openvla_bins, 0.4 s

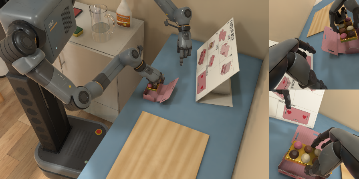R 107 -43 1422, 15 48 87, 88 34 -34, 31, tips 17 13 123, 26 77 125, 6 45 63, -14 43 56. L 250 -177 1468, 1 71 70, -12 -70 71, 61, tips 17 7 123, 28 -99 125, 6 -44 75, -13 -40 66. Base. Camera 1136, 0 -66 -76

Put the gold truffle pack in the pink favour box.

131 130 138 126 136 130 43 128 128 128 128 128 128 128 128 128 128 128 128 128 128 128 128 128 128 162 128 128 128 128 128 128 128 128 128 128 128 128 128 128 128
